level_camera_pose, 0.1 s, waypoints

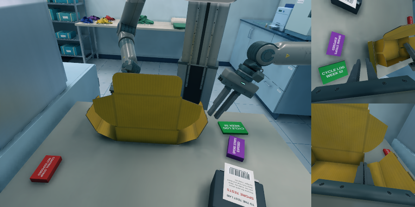R -122 426 526, -8 46 -89, -100 0 9, 2. L 242 389 536, -42 90 -9, -91 -42 5, 20. Base. Camera 488, 2 55 84, 100 -4 0
R470607381492546411400500509002 L561597384458590491409458505020 B500500500

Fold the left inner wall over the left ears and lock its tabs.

R470608382492546412400500509000 L560597384458590491409458505020
